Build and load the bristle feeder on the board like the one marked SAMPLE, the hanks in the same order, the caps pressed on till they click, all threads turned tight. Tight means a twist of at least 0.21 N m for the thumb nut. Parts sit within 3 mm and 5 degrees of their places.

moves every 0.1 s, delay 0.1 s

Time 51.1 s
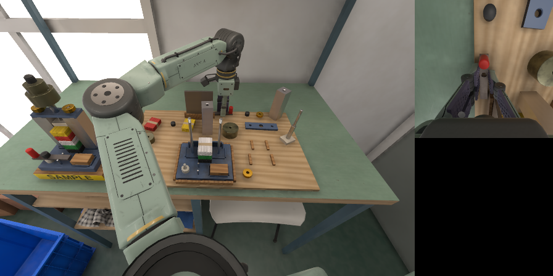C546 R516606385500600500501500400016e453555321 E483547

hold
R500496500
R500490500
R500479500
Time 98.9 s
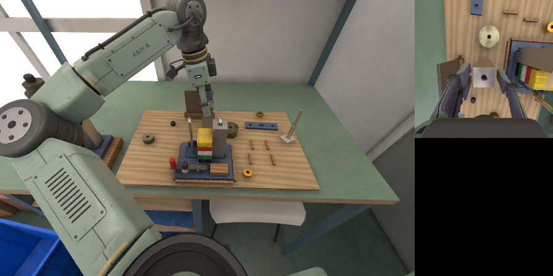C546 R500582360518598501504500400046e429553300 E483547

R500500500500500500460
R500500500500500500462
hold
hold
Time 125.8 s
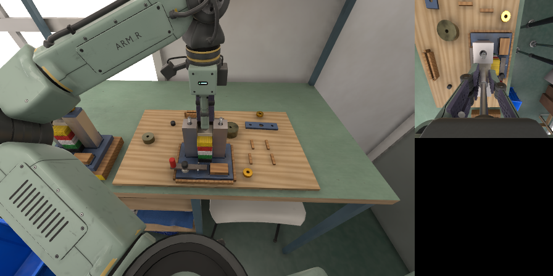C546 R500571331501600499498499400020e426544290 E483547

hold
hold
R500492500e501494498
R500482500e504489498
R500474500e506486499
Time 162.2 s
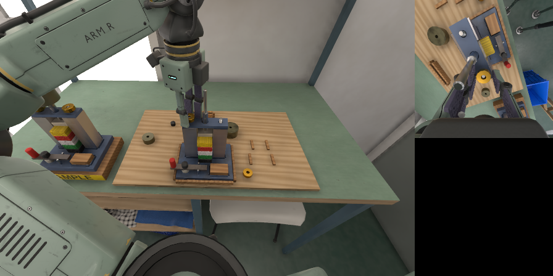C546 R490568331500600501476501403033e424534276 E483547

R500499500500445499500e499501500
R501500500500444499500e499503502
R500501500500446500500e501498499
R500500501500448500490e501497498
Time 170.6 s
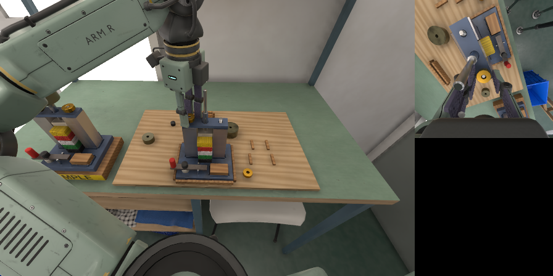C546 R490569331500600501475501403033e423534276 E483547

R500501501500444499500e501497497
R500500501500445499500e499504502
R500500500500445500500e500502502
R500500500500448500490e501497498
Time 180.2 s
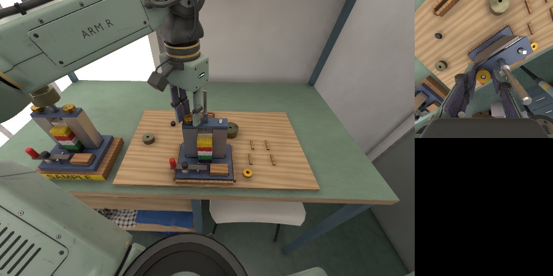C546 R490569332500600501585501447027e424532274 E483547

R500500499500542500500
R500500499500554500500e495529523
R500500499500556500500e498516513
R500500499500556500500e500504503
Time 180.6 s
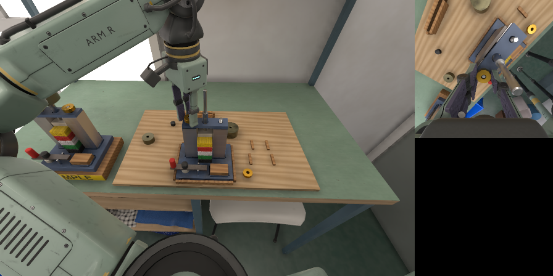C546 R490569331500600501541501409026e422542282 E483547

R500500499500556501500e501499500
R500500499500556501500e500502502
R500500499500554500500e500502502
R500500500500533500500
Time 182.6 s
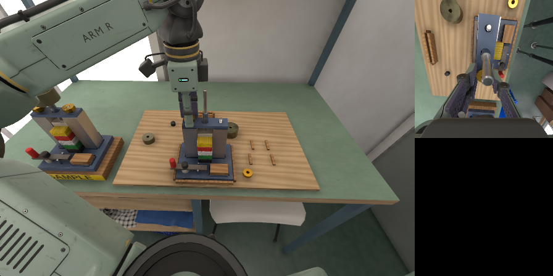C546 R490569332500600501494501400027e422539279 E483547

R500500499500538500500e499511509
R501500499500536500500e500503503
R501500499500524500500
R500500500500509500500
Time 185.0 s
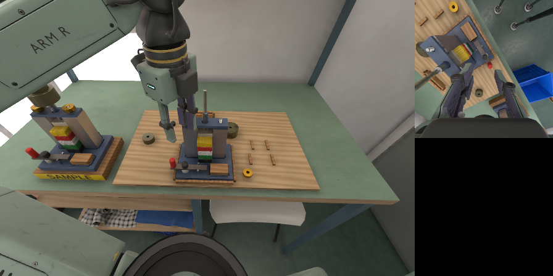C546 R489567313500600501443501418042e418538267 E483547

R540528483499496500500e508495519
R544529489499494500500e514492527
R545529495500492500500e518497539
R544529501500491499500e522510553
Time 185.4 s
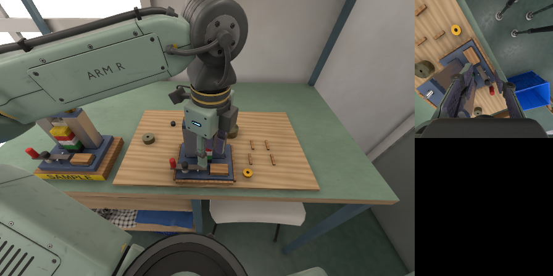C546 R507580308499600501450500413042e424536279 E483547

R545529506500491499500e526513556
R543528511500492499500e530516554
R538525513500493499500e529511543
R529520511500495499500e523512532
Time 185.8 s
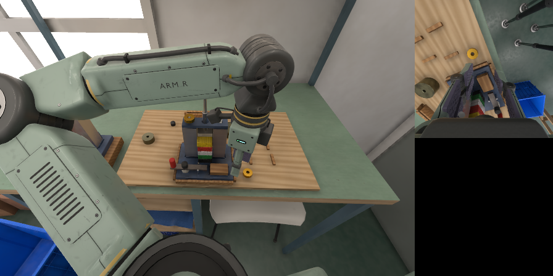C546 R525592312499600500461500408042e436541301 E483547

R519514508500497499500e517517525
R510508505e509513515
Re502504504
R500500500501500500500
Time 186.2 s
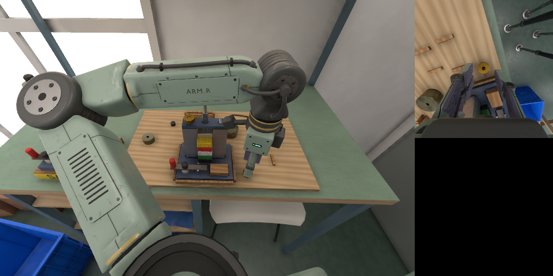C546 R530596314500600499464499407042e441546308 E483547

hold
R501502501
R500511500
R500519500
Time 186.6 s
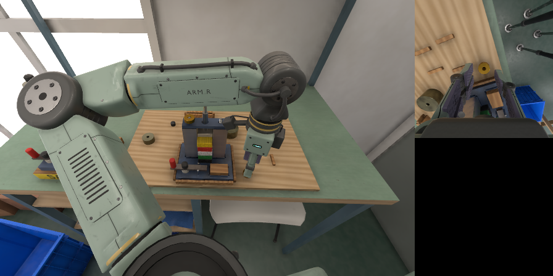C546 R530598314500600500464500407042e441547309 E483547

R500520500
R500517500
R500509500
hold
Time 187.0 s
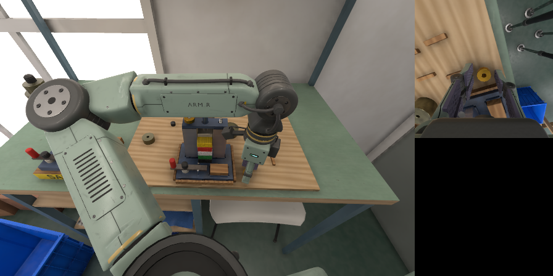C546 R530605314500600500464500407042e440550310 E483547

hold
R500500500500500500460
R500500500500500500460
R500500500500500500460
hold
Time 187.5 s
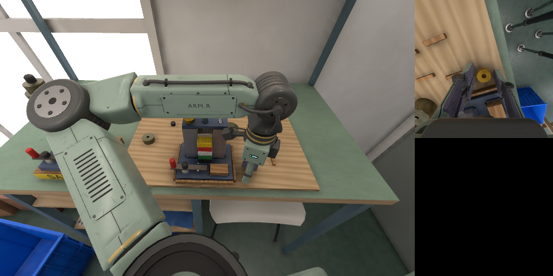C546 R530605314500600500464500407032e440550310 E483547

hold
hold
hold
hold
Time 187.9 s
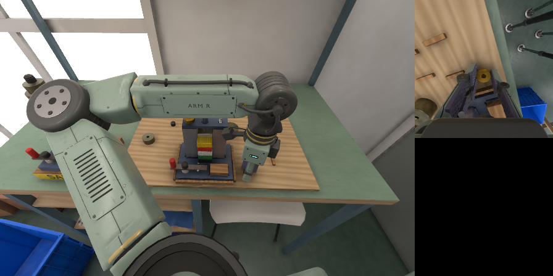C546 R530605314500600500464500407026e440550310 E483547

hold
hold
R500496500
R500491500500499500500
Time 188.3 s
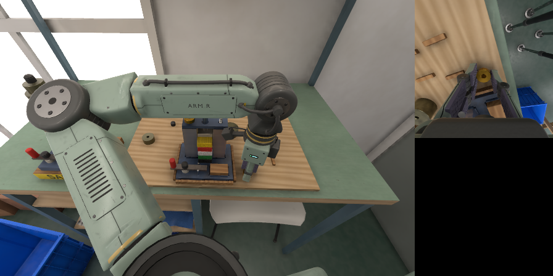C546 R530605314500600500464500407026e440550310 E483547

R500480500500494500500
R499469501500488500500e500479490
R496456503500480500500
R494448504500473500500e501480489
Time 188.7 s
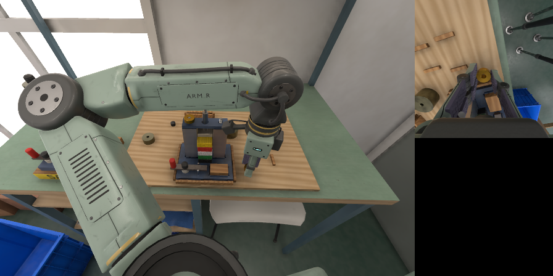C546 R530594315500600500476500403026e440542306 E483547

R490444508500467500500e500481487
R486447512500466500500e499476482
R483454516500468500500e498485487
R480467520500473500500e496495492
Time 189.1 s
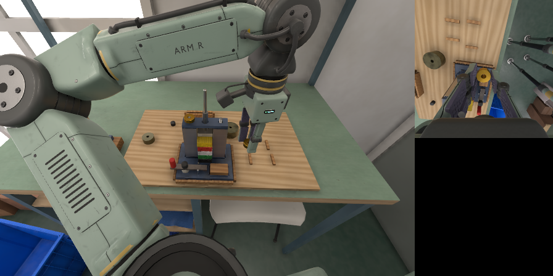C546 R525571319501600501524501403026e439534300 E483547

R475482525499476500500
R471491526500479501500
R474497520500484501500
R480501513500489500500
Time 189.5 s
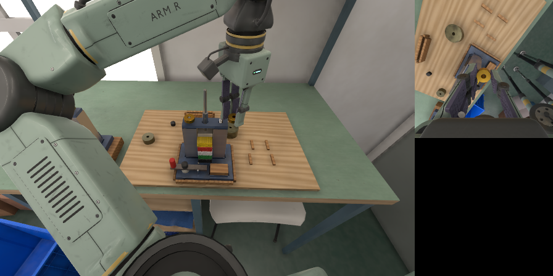C546 R514563329500600500555500417026e435534295 E483547

R488502507500495500500
R496501502
R500500500501500501500
hold
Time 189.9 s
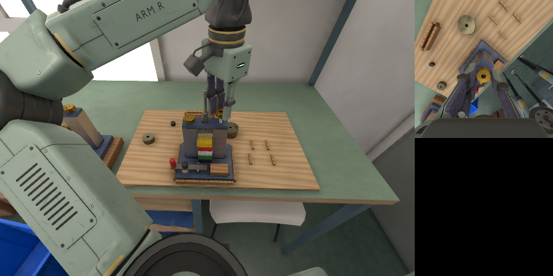C546 R510564331500600500561500421026e434535294 E483547

hold
R500503500
R501507500
R501509500
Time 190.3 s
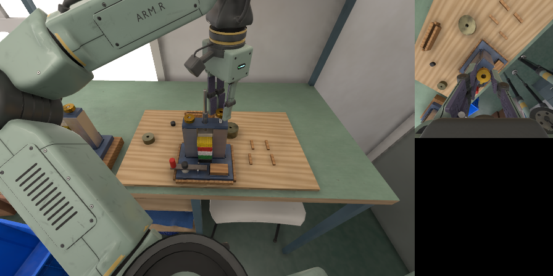C546 R510564331500600501561501421026e434535294 E483547

R500509499500503500500e497503499
R500506499500523500500e498513508
R500502500500544500500e500521516
R500501500500554500500e501515512
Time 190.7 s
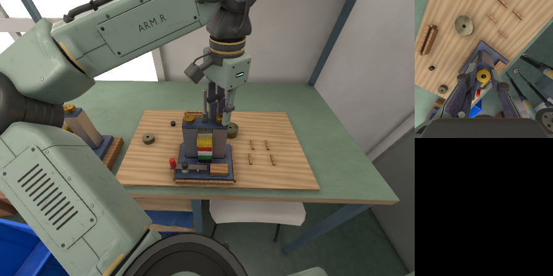C546 R510567331500600501541501409026e433540297 E483547

R500501500500555500500e500505503
R500501500500557501500e500501501
R500501500500555501500e500503502
R500501500500556500500e499501500
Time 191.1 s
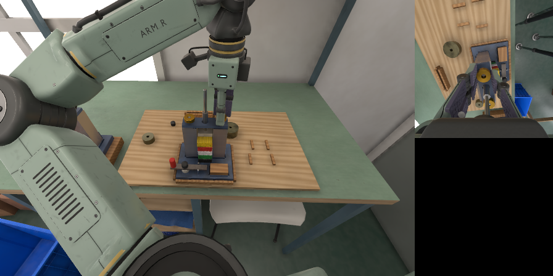C546 R510567331500600501460500408026e433542298 E483547

R500501500500551500500e499497497
R500501500500533500500
R500501500500511500500
R500501500500502500500
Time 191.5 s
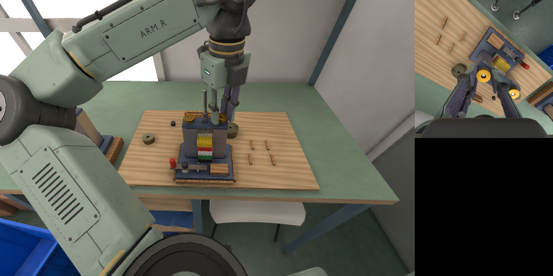C546 R510567331500600501416500446026e433542298 E483547

hold
R500501500500500500510
R500501500500504500508e500500500
hold
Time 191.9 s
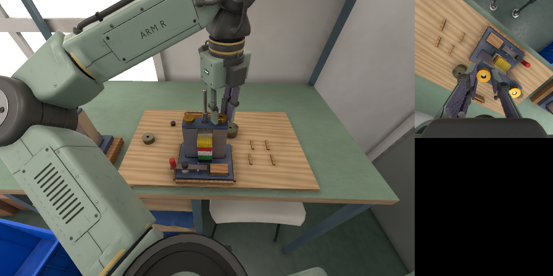C546 R510567331500600501415500448028e433542298 E483547

R500500500500482500500
R501500500500458500500e499476481
R500500500500447500500
R500500500500445500500e500484486
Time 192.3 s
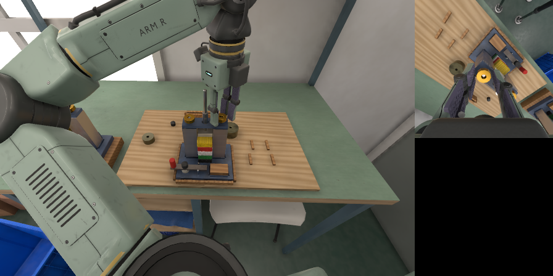C546 R510568331500600501439500420034e433534292 E483547

R500500500500444499500e500496496
R500500500500446499500e499501500
R500500500500444500500e500503503
R500500500500448500489e501499500
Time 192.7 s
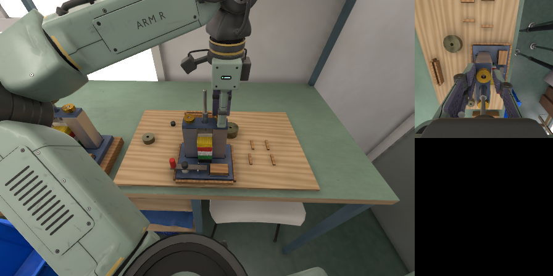C546 R510568331500600500519500402034e433533291 E483547

R500500501500464500500e500499499
R500500500500484500500
R500500500500515500500
R500500500500542500500
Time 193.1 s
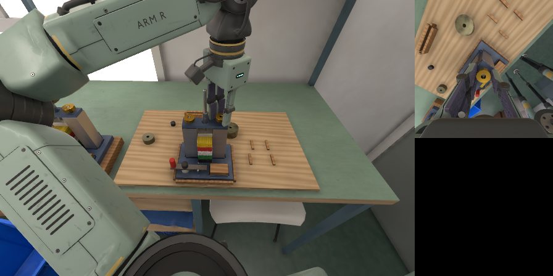C546 R510568331500600501556501417027e433535293 E483547

R500500500500554500500e501527522
R500500500500555500500e501513510
R500500500500555500500e500500500
R500500500500556500500e500499499
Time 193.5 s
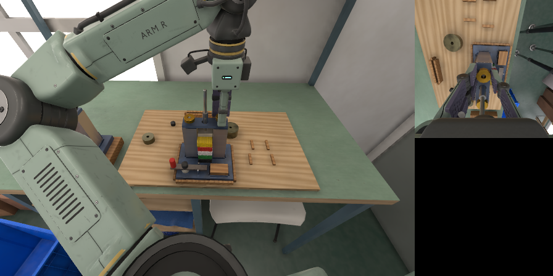C546 R510568331500600500480500402026e433541298 E483547

R500500500500555500500e500501501
R500500500500552500510e500498499
R500500500501538500507e500498499
hold
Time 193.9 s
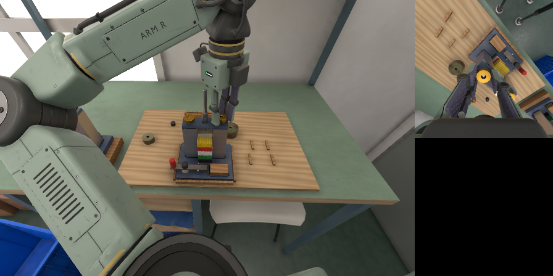C546 R510568331500600501417501444030e433542298 E483547

R500500500500484500500
R500500500500458500500e500476481
R500499500500447500500
R500499500500445499500e501486488
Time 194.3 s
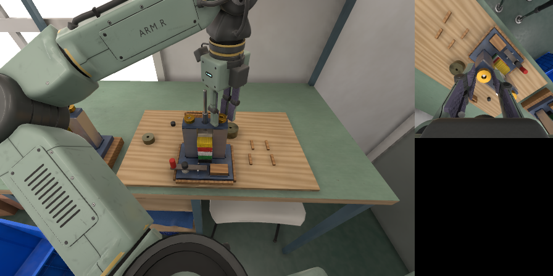C546 R510568331500600501440501420033e433534292 E483547

R500500500500445499500e500498498
R500501500500445499500e500502501
R501500500500444500500e500500500
R500500500500447500490e500500501
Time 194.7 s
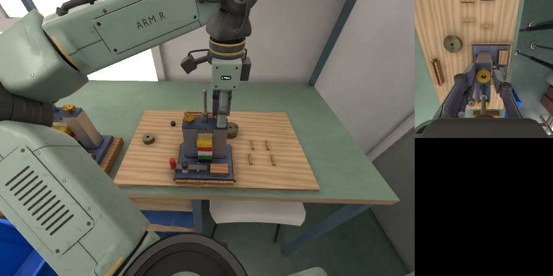C546 R510568331500600501519501402033e433533291 E483547

R500500500500464500500
hold
R500500500500515500500
R500500500500541500500
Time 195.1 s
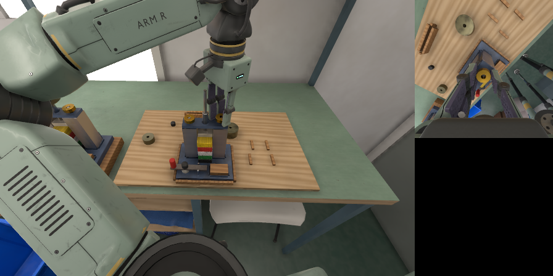C546 R510568331499600501555501416027e433534292 E483547

R500500500500553500500e500528522
R500500500500557500500e501517513
R500500500500556500500e500505503
R500500500500555500500e500500500
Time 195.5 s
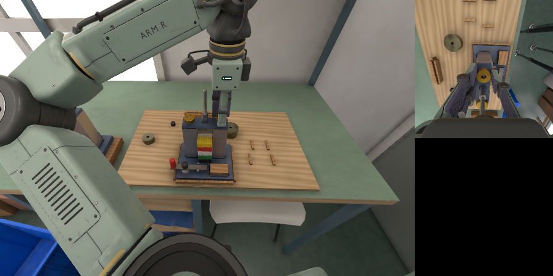C546 R510568331500600501480501402026e433542298 E483547

R500500500500556501500e501502502
R500500500500553501510e501502502
R500500500500537500507e500501501
R500500500500515500500e499495496
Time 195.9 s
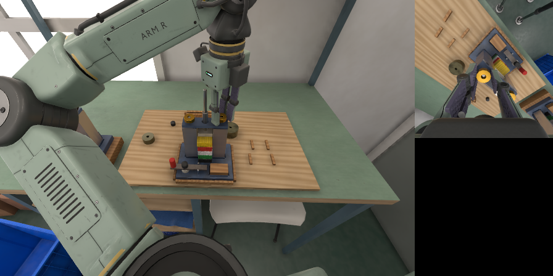C546 R510568331500600501417500444029e433542298 E483547

R500500500500484500500e499483487
R500500500500458500500
R500500499500447499500
R500500500500445499500e501488489
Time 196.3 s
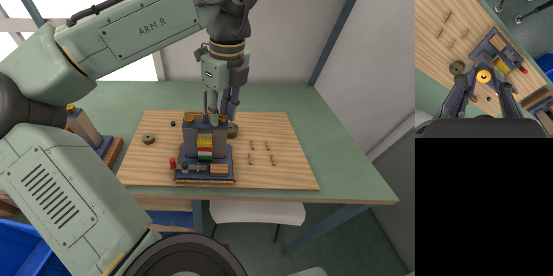C546 R510568331500600501440501420033e433534292 E483547

R500500500500445500500e501497498
R501500501500446500500e500502503
R500500500500446499500e500500500
R500500500500447499490e500499499
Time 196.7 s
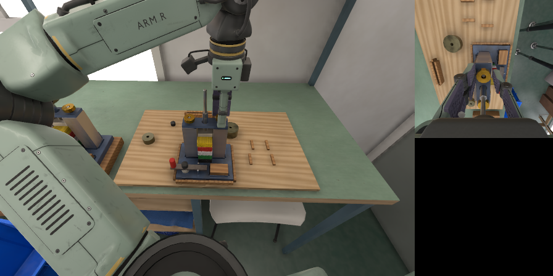C546 R510568331500600501518501402033e433533291 E483547

R500500500500463500500
R500500500500484500500e500504504
R500500500500516500500
R500500500500542500500
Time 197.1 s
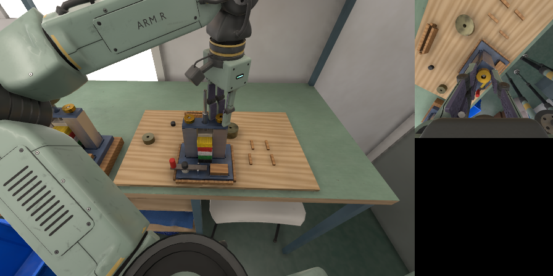C546 R510568331500600501556501417026e433536293 E483547

R500500500500554500500e501525520
R500500500500556500500e501509507
R500500500500556500500e500500500
R500500500500556501500e500502501
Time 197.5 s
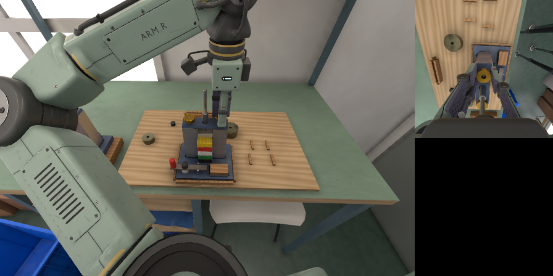C546 R510568331500600501480501402026e433542298 E483547

R500500500500555501500e500500500
R500500500500553500507e500498498
R500500500500536500500e500500500
hold
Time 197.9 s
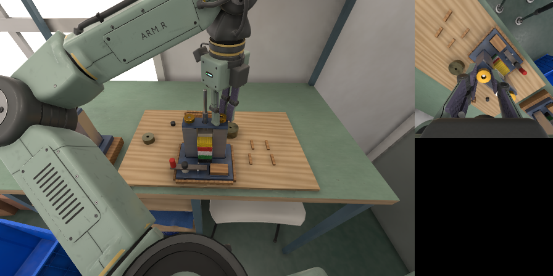C546 R510568331500600501417501444029e433542298 E483547

R500500500500485500500
R500500500500459500500e499476481
R500499499500446500500
R500499499500445499500e500484486
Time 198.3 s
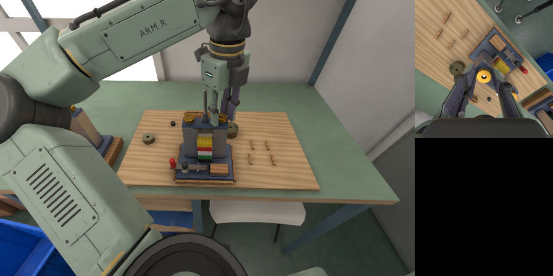C546 R510568331499600501440500420033e433534292 E483547

R500500500500445499500e500498497
R500501501500444499500e500500500
R501500501500444500500e500502502
R500500500500448500490e500499500
